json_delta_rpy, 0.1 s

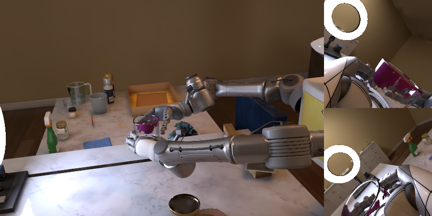R 732 -99 1110, 69 66 -31, 66 -74 -10, 104, tips 9 -11 133, 25 112 135, 7 112 135, -11 113 132. L 743 -87 1080, -14 -97 -21, -97 17 -15, 84, tips 11 -1 134, 25 -103 135, 6 -100 136, -11 -97 131. Camera 835 961 1619, -13 -92 -38, -98 17 -5

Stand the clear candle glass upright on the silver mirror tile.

{"right": {"position": {"x": -10.5, "y": -9.8, "z": 0.5}}, "left": {"position": {"x": 0.0, "y": 0.1, "z": 0.0}, "grip": 0.66}}
